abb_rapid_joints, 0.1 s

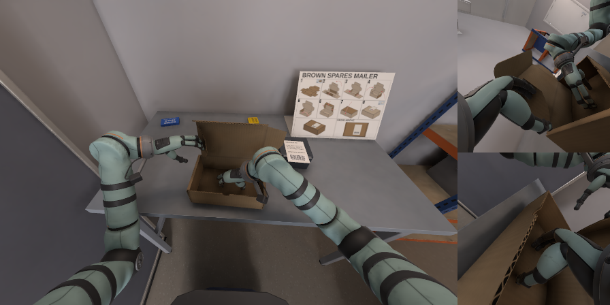R joints 48 23 -34 109 77 -95 8, 472 4 15, 18 -1 -98, 21 98 3, 59, tips 11 2 104, 17 74 106, 4 75 105. L joints 37 10 17 114 105 -111 -7, 509 129 142, 30 -52 -80, -27 76 -60, 59, tips 13 -3 105, 19 -75 105, 3 -73 105. Torso joints 190. Base. Head 2 35. Camera 179 3 490, 70 2 -72, 3 -100 -1
T_ROB_R: MoveAbsJ [47.8,23.2,-34.0,108.5,77.2,-95.1,8.1], vmax, fine, tool0;
T_ROB_R: g_MoveTo 59.3;
T_ROB_R: Set_thumb [10.6,2.4,104.0];
T_ROB_R: Set_index [17.0,73.7,105.5];
T_ROB_R: Set_middle [3.6,74.8,105.1];
T_ROB_L: MoveAbsJ [37.3,9.8,17.2,113.6,105.1,-110.5,-6.8], vmax, fine, tool0;
T_ROB_L: g_MoveTo 58.9;
T_ROB_L: Set_thumb [12.6,-2.9,104.6];
T_ROB_L: Set_index [18.7,-75.4,104.8];
T_ROB_L: Set_middle [3.1,-73.4,105.2];
Set_torso [190.1];
Set_base [0.0,0.0,0.0];
Set_head [1.7,34.8];

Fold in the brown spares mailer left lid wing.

T_ROB_R: MoveAbsJ [47.2,23.0,-34.1,107.9,76.5,-94.3,7.0], vmax, fine, tool0;
T_ROB_R: g_MoveTo 58.2;
T_ROB_R: Set_thumb [12.6,3.8,104.4];
T_ROB_R: Set_index [17.5,75.2,105.7];
T_ROB_R: Set_middle [3.6,74.5,105.2];
T_ROB_L: MoveAbsJ [35.9,5.1,14.1,117.5,90.3,-101.9,-12.3], vmax, fine, tool0;
T_ROB_L: g_MoveTo 59.8;
T_ROB_L: Set_thumb [12.7,-3.3,104.1];
T_ROB_L: Set_index [18.8,-76.0,104.5];
T_ROB_L: Set_middle [3.4,-75.8,105.2];
Set_torso [189.0];
Set_base [0.2,-0.1,0.0];
Set_head [1.7,34.7];
